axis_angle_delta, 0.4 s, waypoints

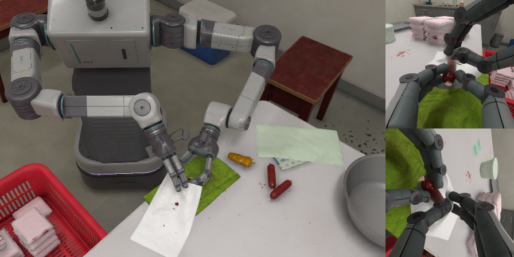R 776 254 93, 65 39 -66, 66 15 74, 0, tips 0 -3 146, 12 6 148, -12 6 147. L 749 281 67, 85 -45 -28, -47 -88 1, 13, tips 0 17 145, 12 -10 145, -12 -18 147. Camera 1363 205 948, -68 9 -73, 8 100 4

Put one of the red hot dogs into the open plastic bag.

right position: 0.0 0.0 0.0; thumb: 0.0 1.5 -0.8; index: 0.0 -1.2 -0.6; middle: 0.0 -1.2 -0.6
left position: 2.1 -1.7 -1.6; rotation: -0.42 -0.89 -0.20 1.8; gripper: 0.0; thumb: 0.0 -0.8 -0.3; index: 0.0 0.3 -0.1; middle: 0.0 0.9 -0.2
